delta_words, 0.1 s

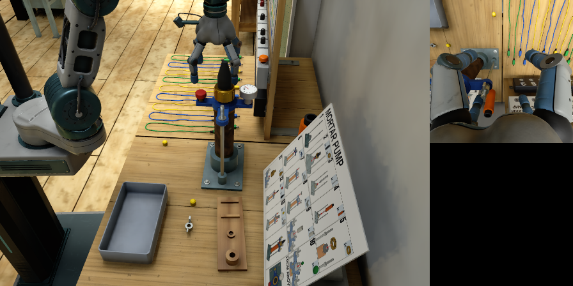R -4 519 895, 0 100 0, 77 0 64, 130, tips 0 -75 158, 75 0 158, 0 74 158, -75 0 158. Base. Camera 794, -1 67 74, 100 1 0

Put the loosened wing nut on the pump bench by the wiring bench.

R right 2 down 1 near 6 close 16t500510500i490500500m500490500r510500500 B500500500
